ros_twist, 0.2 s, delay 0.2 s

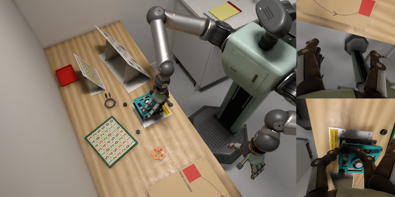R 493 -210 121, 5 0 -100, 100 3 5, 21, tips 0 -23 145, 23 103 128, 0 16 148, -23 104 128. L 439 282 276, 0 0 -100, 0 -100 0, 126, tips 0 76 145, 23 -74 147, 0 -74 147, -23 -74 147. Base. Camera 887 263 1222, -29 -43 -86, -80 60 -4

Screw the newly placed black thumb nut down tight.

right_twist: {linear: {x: -0.002, y: 0.004, z: 0.009}, angular: {x: 0.00, y: 0.00, z: 2.23}}
right_gripper: {position: 0.024}
right_thumb: {thumb_x: 0.000, thumb_y: -0.010, thumb_z: 0.001}
right_index: {index_x: 0.000, index_y: 0.000, index_z: 0.000}
right_middle: {middle_x: 0.000, middle_y: 0.014, middle_z: 0.002}
right_ring: {ring_x: 0.000, ring_y: 0.000, ring_z: 0.000}
left_twist: {linear: {x: 0.000, y: 0.000, z: 0.000}, angular: {x: 0.00, y: 0.00, z: 0.00}}
left_gripper: {position: 0.126}
left_thumb: {thumb_x: 0.000, thumb_y: 0.000, thumb_z: 0.000}
left_index: {index_x: 0.000, index_y: 0.000, index_z: 0.000}
left_middle: {middle_x: 0.000, middle_y: 0.000, middle_z: 0.000}
left_ring: {ring_x: 0.000, ring_y: 0.000, ring_z: 0.000}
cmd_vel: {linear: {x: 0.000, y: 0.000}, angular: {z: 0.00}}
